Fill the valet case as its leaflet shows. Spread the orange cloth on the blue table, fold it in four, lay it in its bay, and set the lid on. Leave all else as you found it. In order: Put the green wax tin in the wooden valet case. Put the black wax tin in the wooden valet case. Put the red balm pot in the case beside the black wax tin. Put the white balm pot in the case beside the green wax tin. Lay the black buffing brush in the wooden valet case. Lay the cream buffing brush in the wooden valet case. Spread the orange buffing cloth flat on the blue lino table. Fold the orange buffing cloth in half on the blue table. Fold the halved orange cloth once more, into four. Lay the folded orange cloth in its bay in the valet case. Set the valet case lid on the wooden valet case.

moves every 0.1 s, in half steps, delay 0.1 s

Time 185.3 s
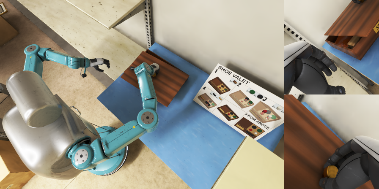C565 R494715386499600499565501576015t515528624i522558625m504557625e486663295 L408714402517598510415520451034t515478624i521429625m505429625e308668407

R511498543502504498500
R506498520
R503498507
hold
hold
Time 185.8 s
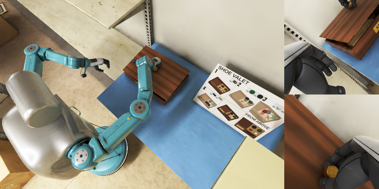C565 R497716396500600500567500574015t515528624i522558625m504557625e479664304 L408714402517598510415520451034t515478624i521429625m505429625e308668407

hold
R504506501498504498500
R506518501497506497500
R503524503497506495500
R503522503499506496500
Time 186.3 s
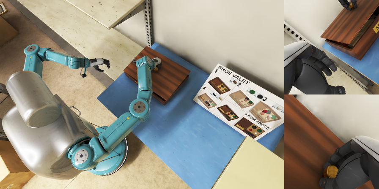C565 R498718396501600499569500572015t515528624i522558624m504557625e477665306 L408714402517598510415520451034t515478624i521429625m505429625e308668407

R502518502
R500514500
R494506501
R490500500
R490498500
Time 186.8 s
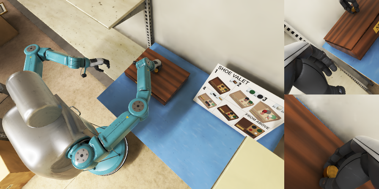C565 R498722397503600499571499571015t515528624i522558624m504557625e476667307 L408714402517598510415520451034t515478624i521429625m505429625e308668407

R492500498498500502500
R496504499499500504500
R500506500499500504500
R502506500499500504500t504515496m500498500
R502506500
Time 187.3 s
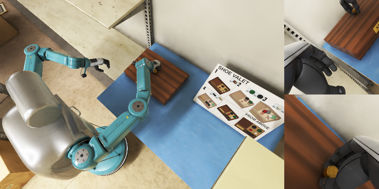C565 R497724396501600498571501570015t515528624i522558624m504557625e476668307 L408714402517598510415520451034t515478624i521429625m505429625e308668407

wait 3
R500504500t502508498i499495498m500499500
R500502500t500501500i500499500m500499500
Rt500499500i500501500m500501500
Rt500498500i500502500m500502500
Rt500498500i500503500m500503500
Rt500497500i500503500m500504500
Rt500491500i500512501m500511500
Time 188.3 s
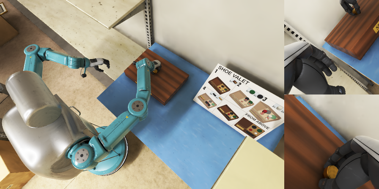C565 R497724397500600497571502570019t515526624i522560624m504559625e475668307 L408714402517598510415520451034t515478624i521429625m505429625e308668407

Rt500484500i500520501m500518500
Ri499522501m501521500
R502500500t500496500i498519499m500510500
R502488500t500503500i498513499m500502500
R502474500t500505500m500497500
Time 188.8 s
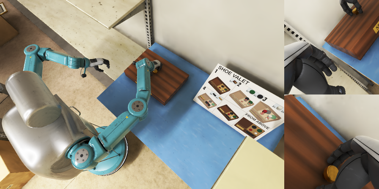C565 R497724397500600497571502570055t515512624i521584625m504580625e475668307 L408714402517598510415520451034t515478624i521429625m505429625e308668407

R500458498i500495501
R497452493i501491501
R493450484i501491501e520468482
R486452470e529466469
R478452450
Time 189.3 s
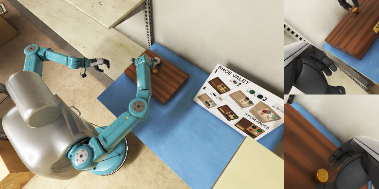C565 R496713394500600498571501570047t515516624i521578625m504577625e480661303 L408714402517598510415520451034t515478624i521429625m505429625e308668407

R470452432
R469456428
R471462434
R478470452
R484480468
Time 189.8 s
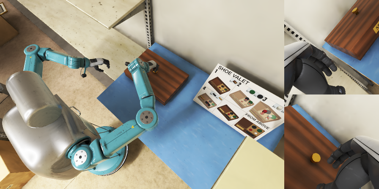C565 R489702378501600498571501570046t515516624i521577625m504577625e489656289 L408714402517598510415520451034t515478624i521429625m505429625e308668407

R491490484
hold
R500500500
hold
hold
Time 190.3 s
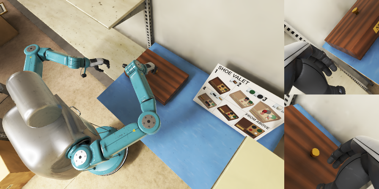C565 R487700375500600498571502570046t515516624i521577625m504577625e490655288 L408714402517598510415520451034t515478624i521429625m505429625e308668407

hold
hold
hold
hold
hold
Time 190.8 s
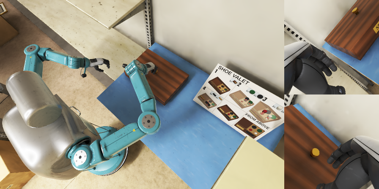C565 R487700375500600497571502570046t515516624i521577625m504577625e490655288 L408714402517598510415520451034t515478624i521429625m505429625e308668407

hold
hold
hold
hold
hold
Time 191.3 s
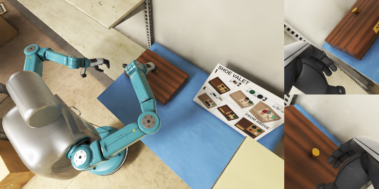C565 R487700375500600497571502570046t515516624i521577625m504577625e490655288 L408714402517598510415520451034t515478624i521429625m505429625e308668407

done
